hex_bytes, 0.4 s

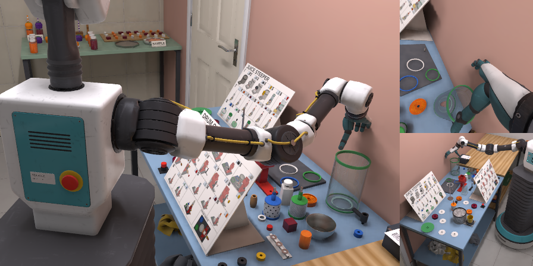R 505 587 1142, -1 100 0, 53 0 85, 96, tips 15 -36 106, 21 130 107, 4 130 108, -13 130 104, -30 125 84. Base. Camera 822, 2 45 89, 100 -4 0

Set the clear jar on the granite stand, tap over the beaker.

7AE7AE87B8027FC7E50007FF8708698017AC8477FF7AD8477FE78785E8317688D5800800800
